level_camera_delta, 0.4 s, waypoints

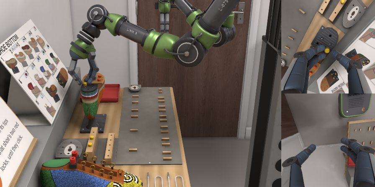R 109 468 1799, 0 100 0, -2 0 -100, 65, tips 0 -41 145, 12 41 147, -12 40 147. L -215 511 1255, -2 100 -1, -87 -3 -50, 13, tips 0 15 145, 12 -17 147, -12 -13 146. Base. Camera 710, -1 41 91, 100 1 0

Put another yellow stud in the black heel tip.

R500500500t500500500i500499500m500500500 L501492497500500500502t500501500i500501500m500498500 B500500500
